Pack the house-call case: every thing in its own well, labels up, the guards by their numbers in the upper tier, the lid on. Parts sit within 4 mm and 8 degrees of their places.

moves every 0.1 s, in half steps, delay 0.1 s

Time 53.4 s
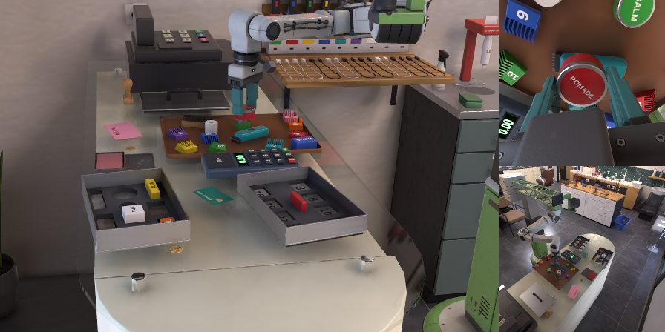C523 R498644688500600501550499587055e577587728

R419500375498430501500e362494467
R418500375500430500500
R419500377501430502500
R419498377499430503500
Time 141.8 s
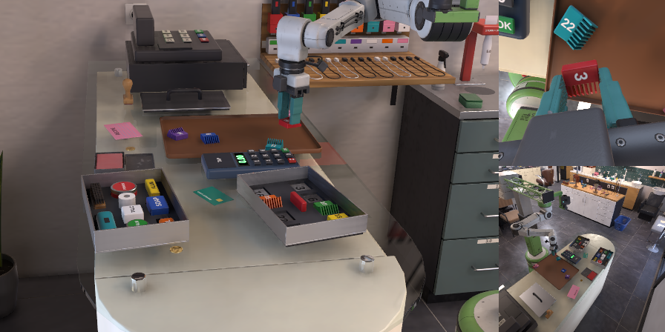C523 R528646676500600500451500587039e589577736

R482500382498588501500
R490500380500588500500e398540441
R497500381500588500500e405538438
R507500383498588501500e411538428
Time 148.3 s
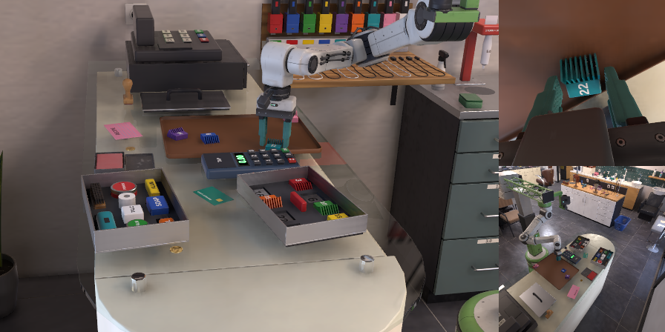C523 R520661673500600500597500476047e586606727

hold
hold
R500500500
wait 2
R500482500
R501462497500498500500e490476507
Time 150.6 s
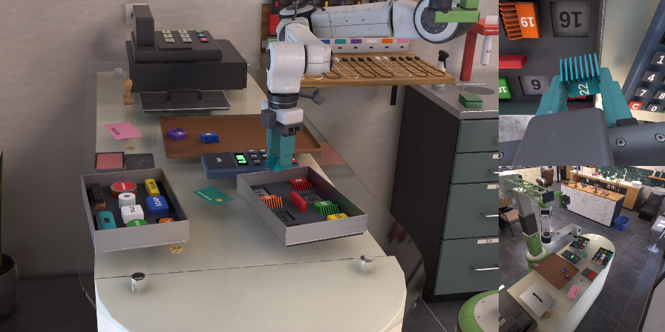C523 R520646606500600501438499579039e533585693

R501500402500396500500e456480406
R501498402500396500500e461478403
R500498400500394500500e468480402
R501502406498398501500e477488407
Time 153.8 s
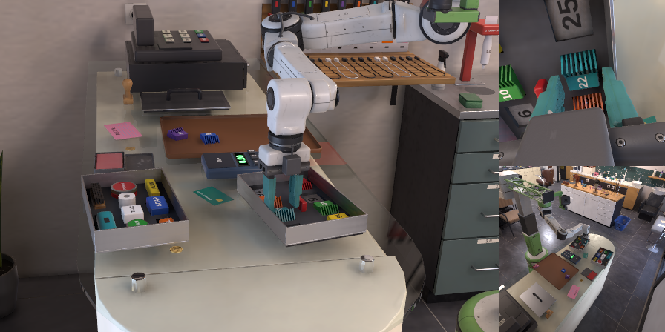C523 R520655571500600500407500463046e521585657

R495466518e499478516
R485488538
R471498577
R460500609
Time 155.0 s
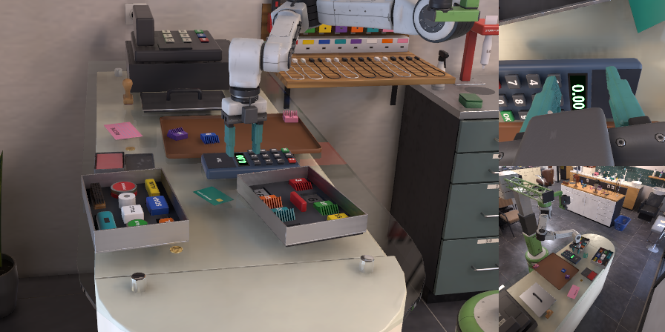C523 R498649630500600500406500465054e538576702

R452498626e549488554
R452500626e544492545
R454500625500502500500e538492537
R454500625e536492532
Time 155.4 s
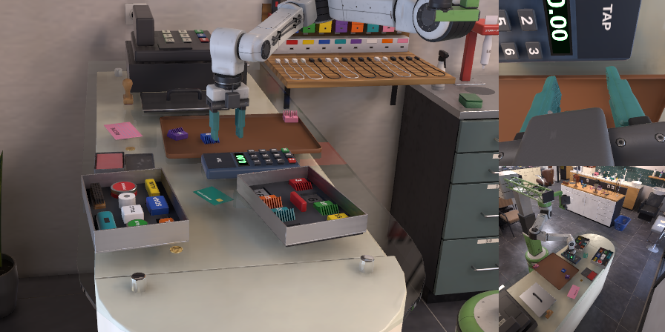C523 R488649656500600500406500465054e548574714

R452498626e527498523
R454500620e519498515
R466508590e511504508
R479510557e504506503
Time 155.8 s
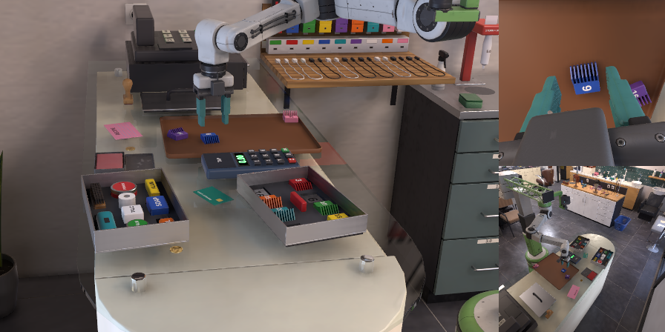C523 R478650682501600500406501466054e554573719

R490506525
hold
hold
hold
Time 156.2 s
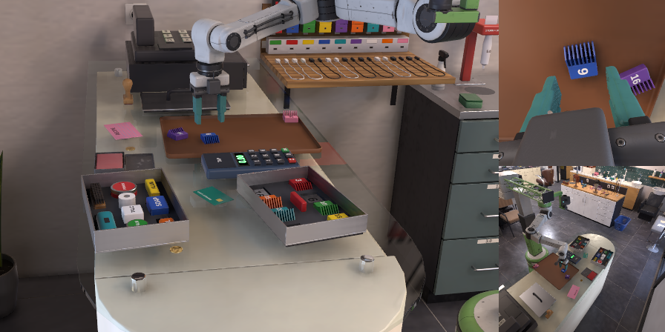C523 R476651687501600500406500466054e554574719

R500500500
R500508500
R502520499
R502532499
R500540500
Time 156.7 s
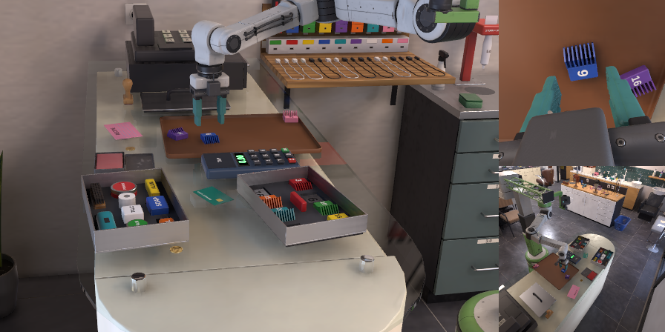C523 R476653687500600500406500466054e554575719

R500540500
R502530499
R500516500501500502481
R500508500
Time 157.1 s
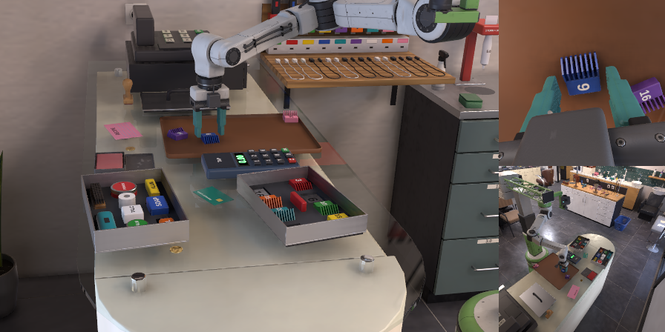C523 R477661687501600500406501466054e554580718

hold
hold
hold
hold
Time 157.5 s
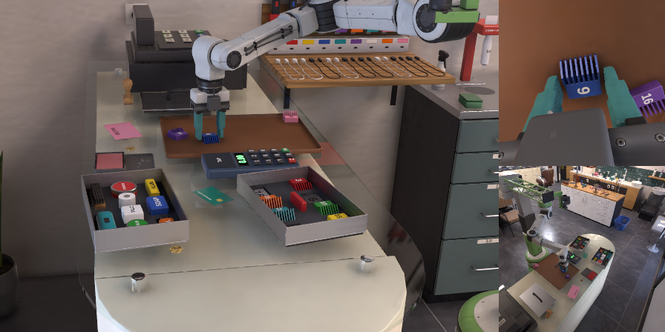C523 R476662687500600500406500466046e554581718

hold
hold
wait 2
R500480500e498486501
R503462496e500472504
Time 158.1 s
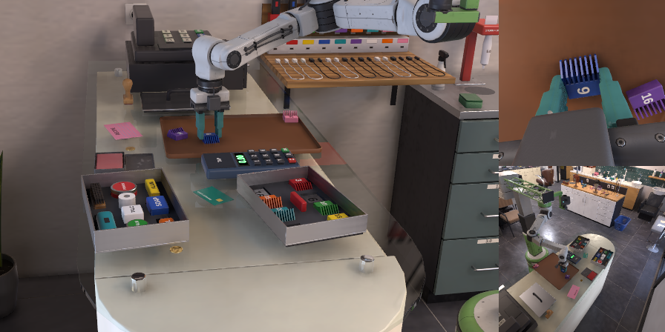C523 R477661687500600500406500466039e554581718

R511442486e507462510
R524436466e507462510
R545446433e506466508
R566468403e504482505
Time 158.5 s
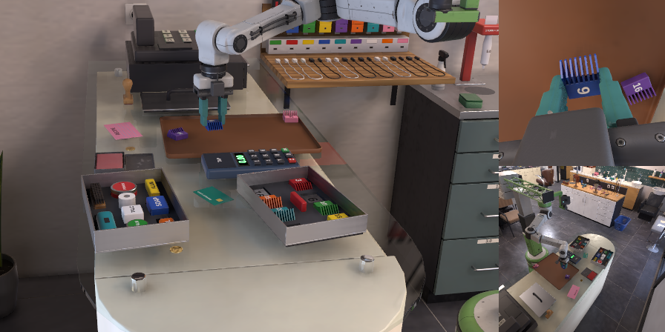C523 R480649682499600500406500466039e555574720

R577486389e500494500
R578494386e489496492
R578502386499498498500
R576500387
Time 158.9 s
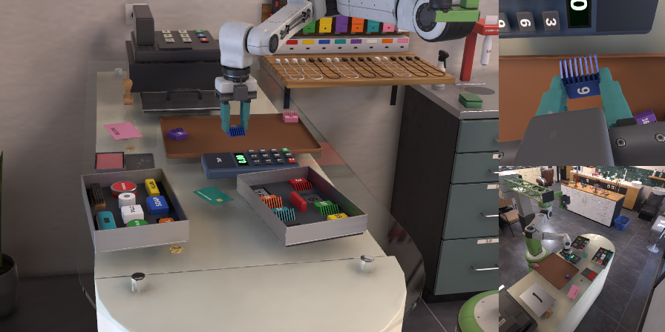C523 R496647659499600501406500466039e555571720

R576500387
R576500387e459514462
R576500387e452512452
R576500387e445512442
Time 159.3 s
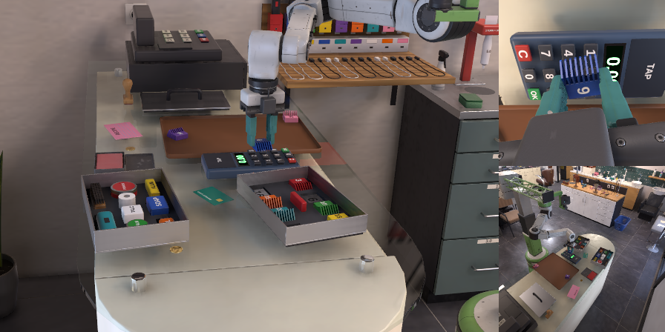C523 R512647635500600501406500465039e548573714

R576500387499498498500
R577498389
R576498387
R574502392
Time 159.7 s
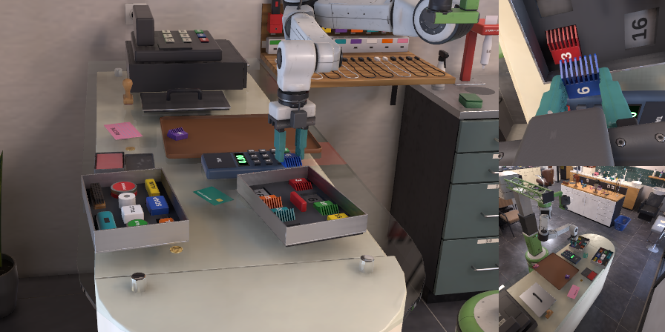C523 R528647611500600500407500464039e536577699

R555510417
R535518449
R515526477
R505526493e499510494
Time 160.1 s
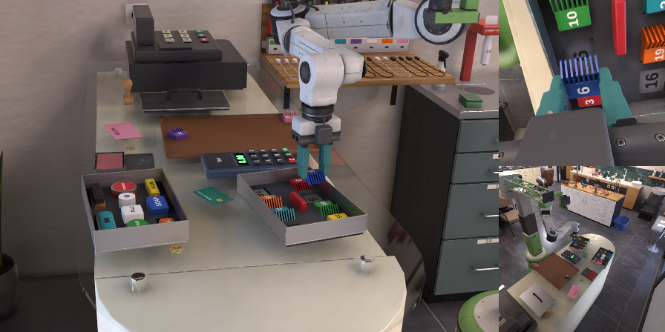C523 R538649596500600500407501464039e527583682

R500516500e502506499
R498504501e501500502
hold
hold
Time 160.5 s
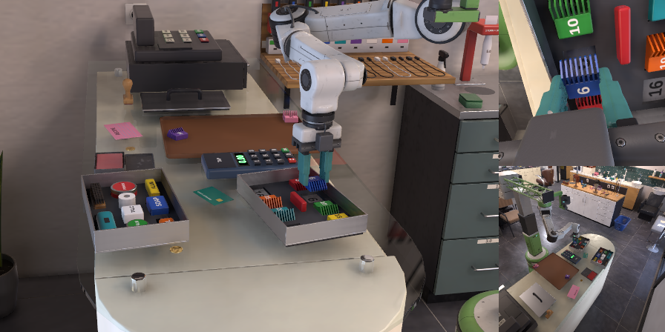C523 R538652596501600500407501464039e527584680

hold
R501510502
R501520502501498502500
R500528500
R500532500
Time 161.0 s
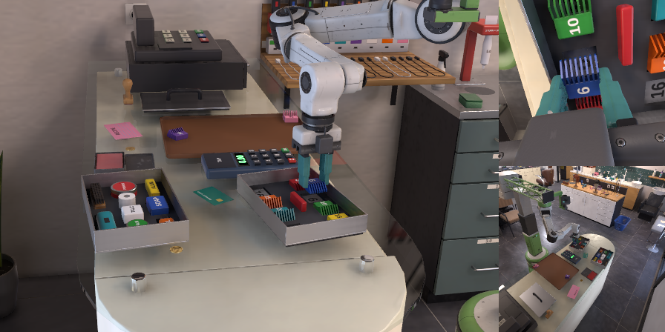C523 R538654596500600500407500463039e527585681

R500526500
R500518500500500500510
R500508500498500501507
hold
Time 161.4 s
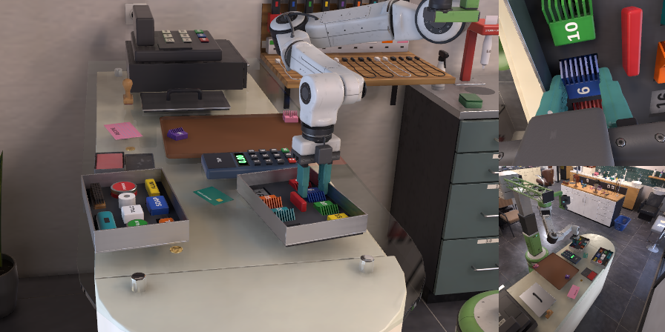C523 R538660596500600500407500463039e528589680

hold
R500500500
hold
hold
hold
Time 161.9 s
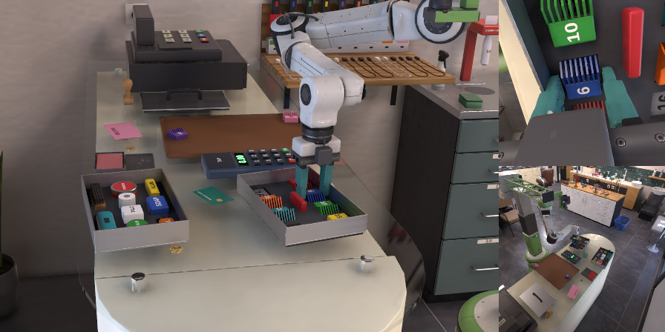C523 R538660596500600500407500463046e528589681

R500482500
R500462500
R500446500
R499444503502502499508
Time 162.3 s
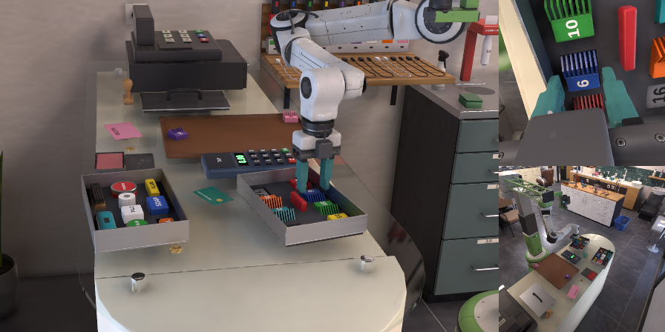C523 R538655596499600500407499463046e528587681

R491462513502514499500
R480486532499530498500
R461498566499558498500e535500572
R446500595500582500500e553502594
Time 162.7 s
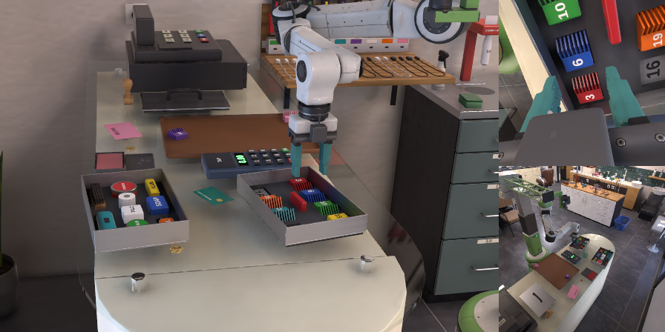C523 R535649601500600500402500478054e529583685

R444500612500594500500e567502605
R447500619500596500500
R452500626500596500500
R460500631500596500500
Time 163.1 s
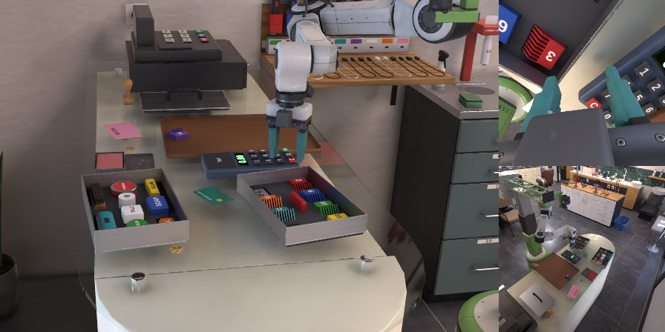C523 R524649625500600499411501545054e542584706

R468500634502596499500e596504582
R476500637502594499500e598500572
R482500640503594501500e601500564
R490498643503596501500e603504556
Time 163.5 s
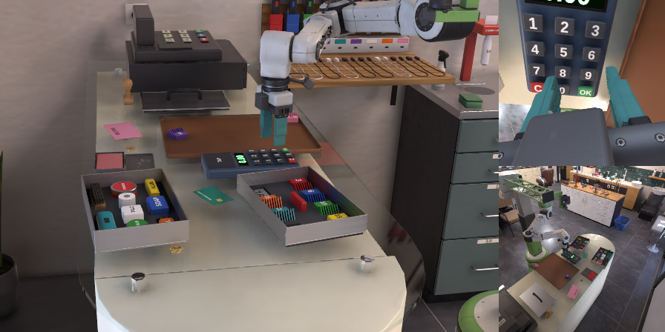C523 R517649653500600499461501592054e562585723

R500498645500596500500e605504546
R509500645500596500500e606506539
R516500646500596500500e604504531
R525500646502594499500
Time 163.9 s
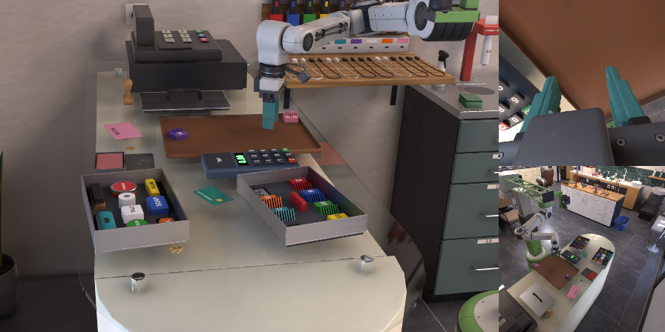C523 R517649684500600499531501595054e585586734

R536498645502594499500
R544500643500596500500
R553500641500596500500e594502505
R558500632502590499500
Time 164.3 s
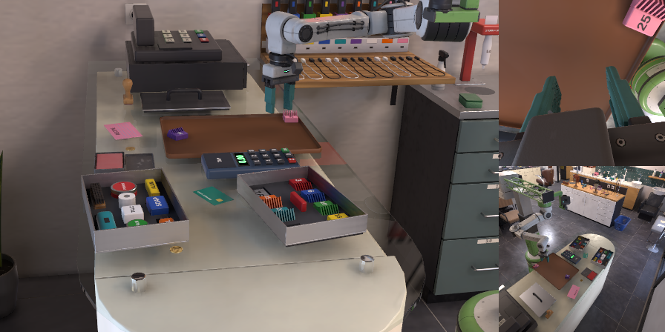C523 R525649715500600499585501553054e606588737

R548504599502568499500
R532512560502544499500
R513508527502520499500
hold
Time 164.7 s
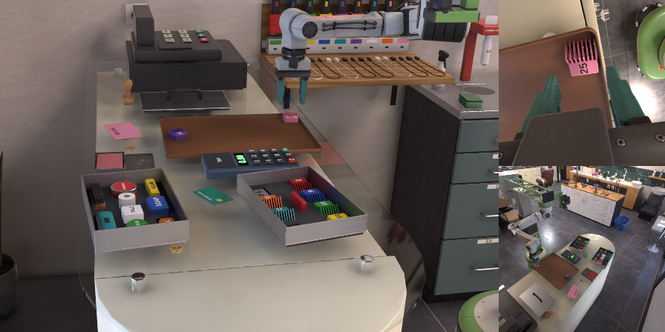C523 R534651733500600500599500511054e620589737

R499500498501500502500
hold
hold
R500512500
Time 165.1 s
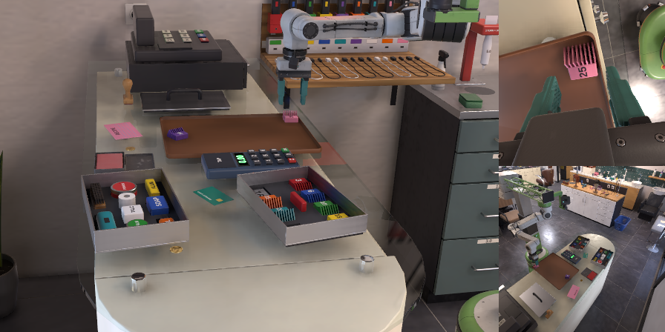C523 R534651734500600500600500510054e621590737

R500526500
R499538498
R499540498
R500532500
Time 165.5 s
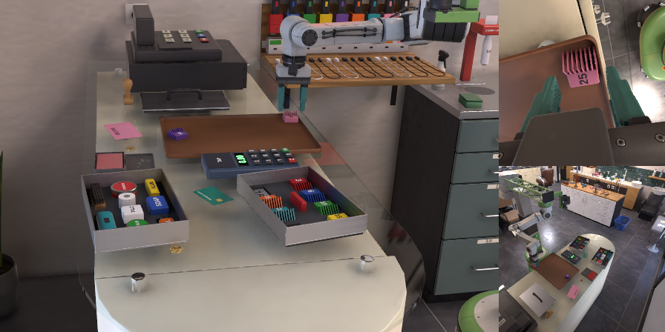C523 R534657733500600500600500510054e620593736

R500522500500500500481
R500510500
hold
hold
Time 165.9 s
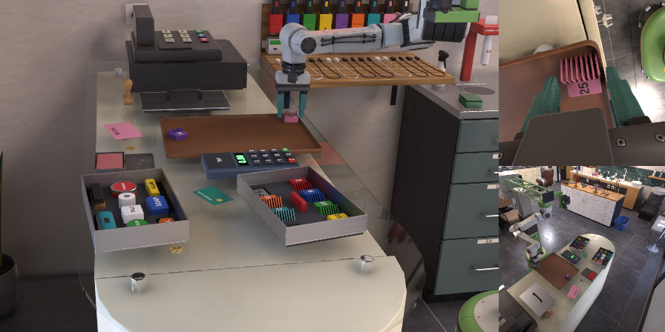C523 R534661733500600500600500510054e620596735

hold
hold
hold
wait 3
R500482500e498482505
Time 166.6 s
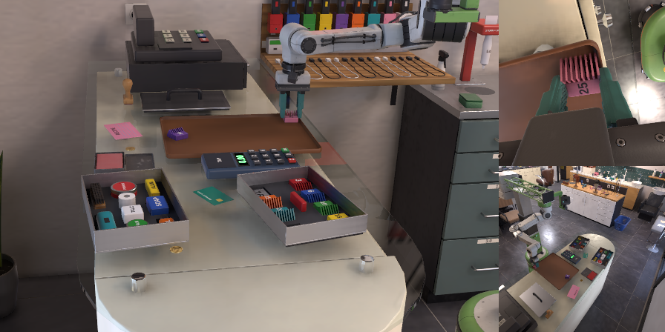C523 R534661733500600500600500510039e620596735

R499462498500498500500
R496442482500488500500
R490436458500476500500
R480448418500452500500
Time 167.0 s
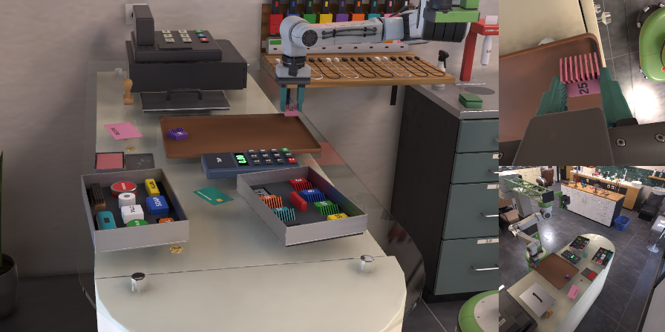C523 R534654732500600500599500513039e620591736

R472468384499432498500e450480507
R470486366499422498500e433484504
R472494360500420500500e421492498
R475500358498420501500e414498493
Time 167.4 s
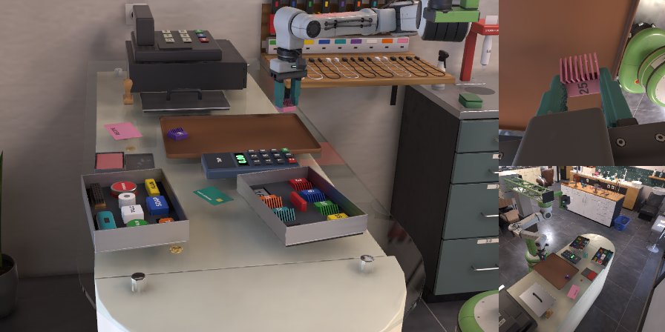C523 R528646710500600500584500554039e610586738

R477500358498422501500e404500487
R479500357500422500500e391500478
R481500356500422500500e385500470
R484500354499420498500e380500459
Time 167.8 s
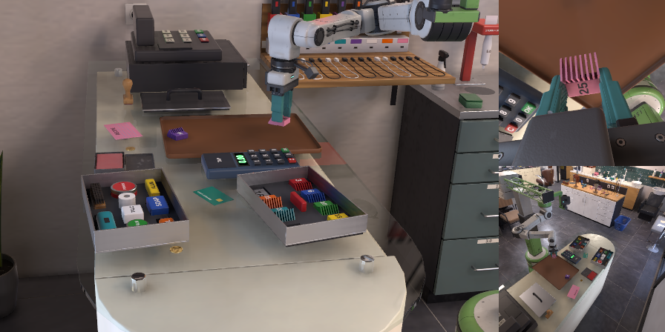C523 R523646680500600501540500592039e590586735

R487498355497420499500e378500446
R489498354498422501500e375498432
R490500353498422501500
R494500351500422500500
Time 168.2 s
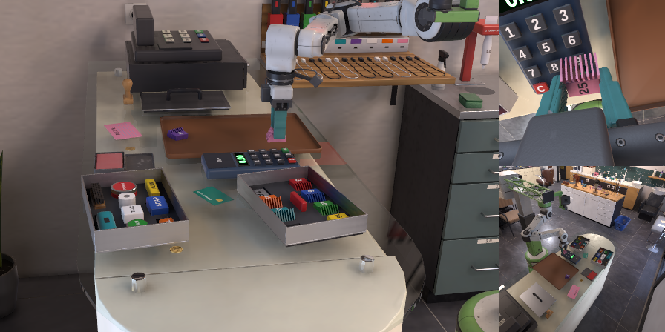C523 R520646649500600500482500598039e563586724

R499500352500422500500
R501498352498420501500e397492386
R504498353498420501500e408490376
R507498354498422501500e421490370
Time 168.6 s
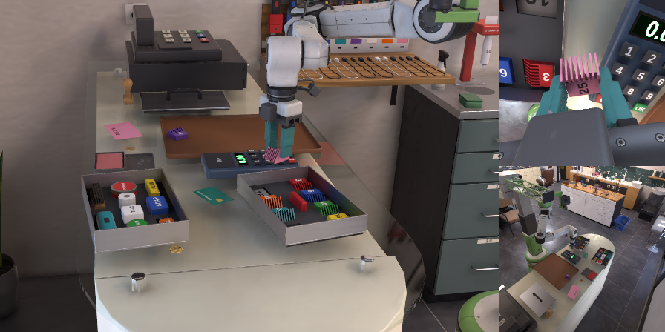C523 R520646618500600501431500572039e539585701

R509500355498422501500e434494365
R512500356498420501500e446492362
R515498357500420500500e457490358
R517498358500422500500e470488357
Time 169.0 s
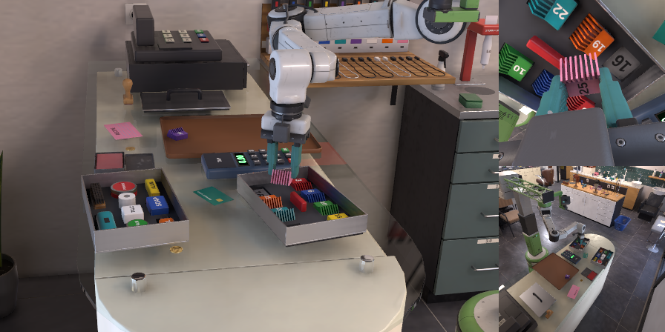C523 R522646587500600500402500522039e524583673

R519500366498426501500e483490366
R515512399498442501500
R509522437498462501500
R505530473
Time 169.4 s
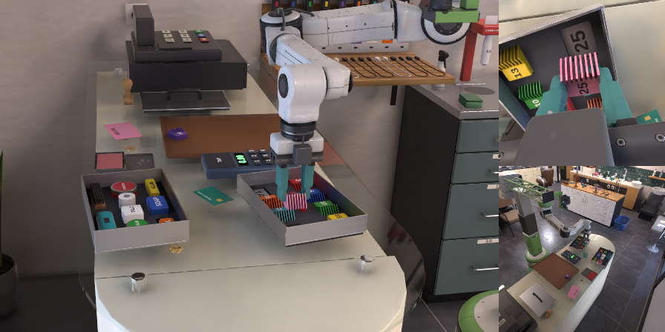C523 R525647560500600501404500471039e520581645

R501528493498496501500
R500516500500500500500
hold
hold
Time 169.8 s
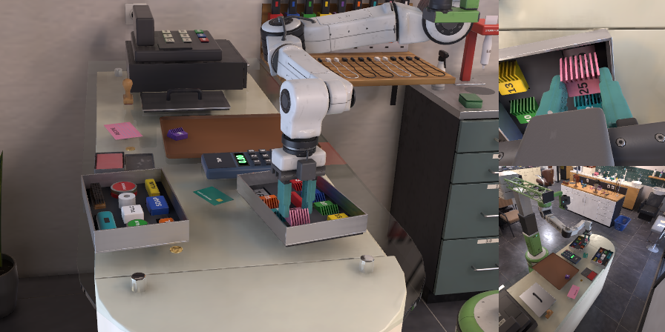C523 R526652556500600500407500463039e521585642

hold
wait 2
R501508502
R501518502
R501528502
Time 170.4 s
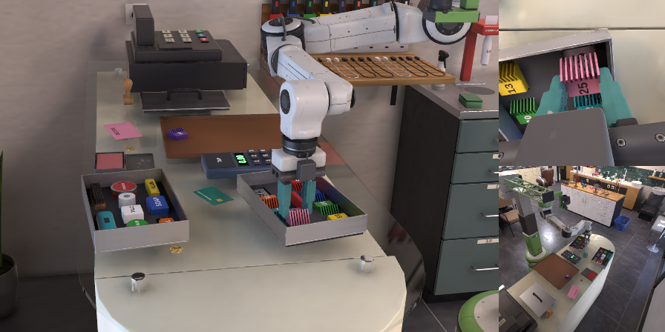C523 R526653556500600500407500464039e521585642

R500530500
R500524500
R500516500500500500510
R500508500500500500507
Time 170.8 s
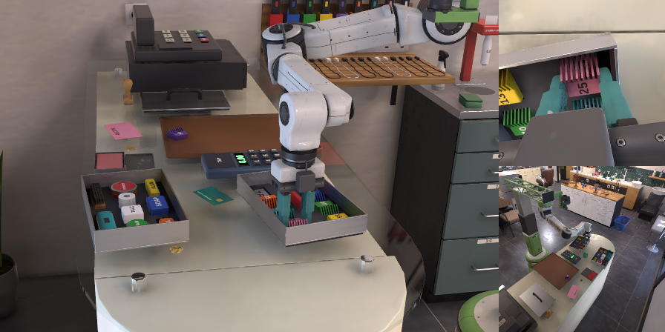C523 R526659556500600500407500464039e521589642

R500502500
hold
hold
hold
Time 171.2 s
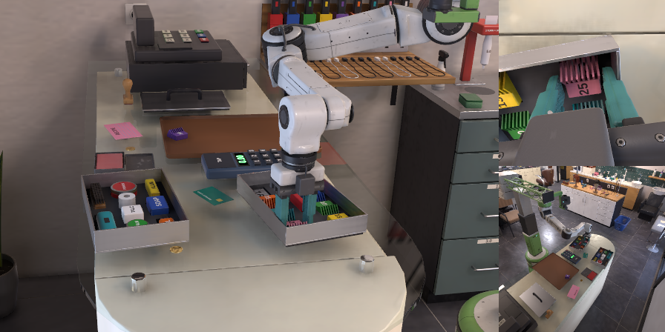C523 R526660556500600500407500464046e521589642

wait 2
R500482500e496482502
R500462500
R500442500
R500434504500502500508
